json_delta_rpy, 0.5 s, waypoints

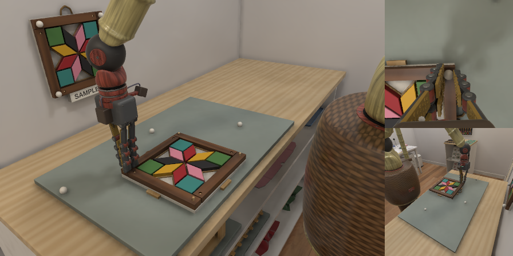R 561 321 65, -1 0 -100, 100 7 -1, 16. Base. Camera 17 668 477, 59 -66 -46, -76 -65 -4

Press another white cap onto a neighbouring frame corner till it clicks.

{"arm": {"position": {"x": 0.6, "y": -0.3, "z": 2.2}, "rotation": {"roll": 0.4, "pitch": -0.6, "yaw": -0.2}, "grip": 0.23}, "base": {"forward": 0.3, "left": 0.2, "turn_left": 0.0}}
